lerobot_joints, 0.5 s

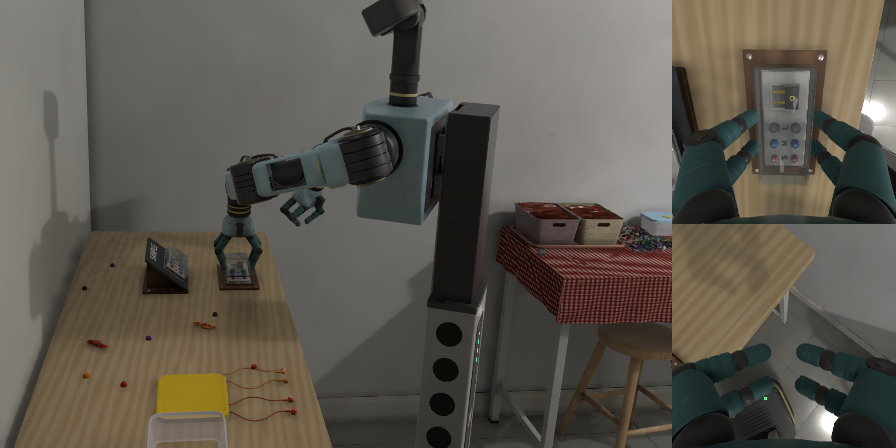R joints 54 89 -84 126 -136 58 -12, 411 -391 83, 38 -17 -91, -42 -91 0, 21, tips 19 -19 109, 19 18 109, -19 18 109, -19 -18 109. L joints 70 -8 -95 56 -106 70 -86, 475 -117 44, 5 -11 -99, -90 -45 0, 53, tips 19 35 131, 19 -35 131, -19 -35 131, -19 35 131. Torso joints 743. Base. Camera -306 1766 765, 26 -92 -29, -96 -28 6
{"right_j1.pos": 53.8, "right_j2.pos": 89.1, "right_j3.pos": -83.7, "right_j4.pos": 125.7, "right_j5.pos": -135.9, "right_j6.pos": 58.3, "right_j7.pos": -11.9, "right_grip.pos": 19, "right_thumb_x.pos": 18.6, "right_thumb_y.pos": -18.7, "right_thumb_z.pos": 109.3, "right_index_x.pos": 18.6, "right_index_y.pos": 18.5, "right_index_z.pos": 109.2, "right_middle_x.pos": -18.6, "right_middle_y.pos": 18.5, "right_middle_z.pos": 109.0, "right_ring_x.pos": -18.6, "right_ring_y.pos": -18.5, "right_ring_z.pos": 109.2, "left_j1.pos": 70.3, "left_j2.pos": -8.2, "left_j3.pos": -95.4, "left_j4.pos": 56.1, "left_j5.pos": -105.5, "left_j6.pos": 70.3, "left_j7.pos": -86.5, "left_grip.pos": 48, "left_thumb_x.pos": 18.6, "left_thumb_y.pos": 34.9, "left_thumb_z.pos": 130.8, "left_index_x.pos": 18.6, "left_index_y.pos": -34.6, "left_index_z.pos": 130.7, "left_middle_x.pos": -18.6, "left_middle_y.pos": -34.7, "left_middle_z.pos": 130.9, "left_ring_x.pos": -18.6, "left_ring_y.pos": 34.9, "left_ring_z.pos": 130.9, "t1.pos": 742.8, "forward.pos": 0.0, "left.pos": 0.0, "turn_left.pos": 0.0}

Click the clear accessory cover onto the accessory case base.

{"right_j1.pos": 53.8, "right_j2.pos": 89.1, "right_j3.pos": -83.7, "right_j4.pos": 125.7, "right_j5.pos": -135.8, "right_j6.pos": 58.3, "right_j7.pos": -11.9, "right_grip.pos": 19, "right_thumb_x.pos": 18.6, "right_thumb_y.pos": -18.8, "right_thumb_z.pos": 109.2, "right_index_x.pos": 18.6, "right_index_y.pos": 18.5, "right_index_z.pos": 109.1, "right_middle_x.pos": -18.6, "right_middle_y.pos": 18.1, "right_middle_z.pos": 108.7, "right_ring_x.pos": -18.6, "right_ring_y.pos": -19.0, "right_ring_z.pos": 109.2, "left_j1.pos": 68.3, "left_j2.pos": -9.6, "left_j3.pos": -96.4, "left_j4.pos": 52.8, "left_j5.pos": -106.1, "left_j6.pos": 68.3, "left_j7.pos": -87.4, "left_grip.pos": 34, "left_thumb_x.pos": 18.6, "left_thumb_y.pos": 22.1, "left_thumb_z.pos": 129.3, "left_index_x.pos": 18.6, "left_index_y.pos": -14.5, "left_index_z.pos": 126.8, "left_middle_x.pos": -18.6, "left_middle_y.pos": -15.2, "left_middle_z.pos": 127.0, "left_ring_x.pos": -18.6, "left_ring_y.pos": 15.2, "left_ring_z.pos": 126.9, "t1.pos": 742.8, "forward.pos": 0.0, "left.pos": 0.0, "turn_left.pos": 0.0}
